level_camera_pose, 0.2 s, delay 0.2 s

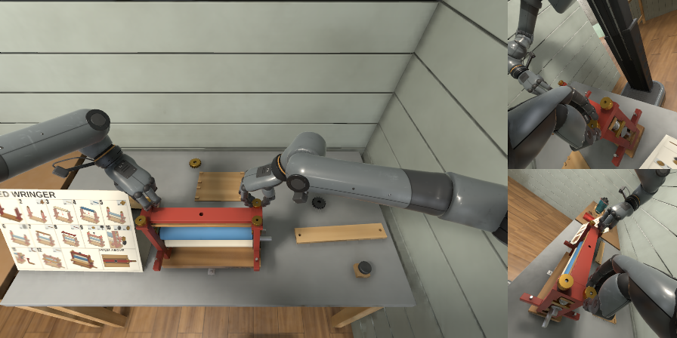R 9 567 350, 1 100 -1, -98 1 18, 16, tips 16 29 123, 25 63 125, 6 61 124, -14 43 56. L -296 562 346, 1 100 1, -88 0 47, 15, tips 16 -33 122, 25 -62 123, 6 -66 124, -14 -43 56. Base. Head 0 50. Camera 850, 0 77 64, 100 0 0
R502642338501600499402501518016t500500500i500500500m500500500r500500500 L426640337501600501412500547015t500500500i500500500m500500500r500500500 B500500500 E500500

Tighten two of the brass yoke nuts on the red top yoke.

R502642337500600499444501583001t505527490i499488496m500490496r500499500 L426641337500600501470499595001t502479492i499507497m500512495
